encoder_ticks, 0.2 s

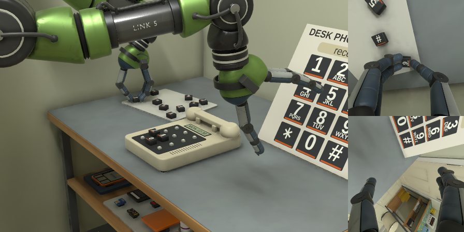R joints 10 -6 105 0 -91 0, 534 -299 1012, 72 -12 -68, 67 -12 73, 126, tips 0 -75 146, 12 74 147, -12 74 147. L joints 16 21 48 -12 -108 -18, 473 354 866, 0 0 -100, -100 5 0, 14, tips 0 17 145, 12 -15 147, -12 -14 147. Torso joints 838. Base. Camera 23 -1002 1339, 36 86 -35, 92 -40 -3
2161,1980,3237,2051,1007,2049,126,0,-75,146,12,74,147,-12,74,147,2227,2291,2598,1908,821,1841,14,0,17,145,12,-15,147,-12,-14,147,838,0,0,2048

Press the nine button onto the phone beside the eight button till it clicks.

2162,1980,3238,2051,1007,2048,126,0,-75,146,12,74,147,-12,74,147,2220,2238,2715,1908,792,1842,0,0,8,142,12,-9,144,-12,-6,144,838,0,0,2048
